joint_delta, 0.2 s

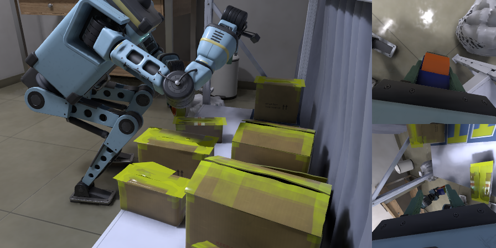R joints 104 24 -33 103 88 -94 -117, 592 -59 663, 0 72 -70, -1 -70 -71, 56. L joints 50 55 -47 136 35 -104 -7, 327 293 332, -8 21 -97, 93 37 0, 58. Torso joints 31. Base. Camera 521 -1296 899, -7 91 -40, 100 8 0

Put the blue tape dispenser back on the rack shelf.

R500500500501500500500500 L499502502502501503500490 B493467496
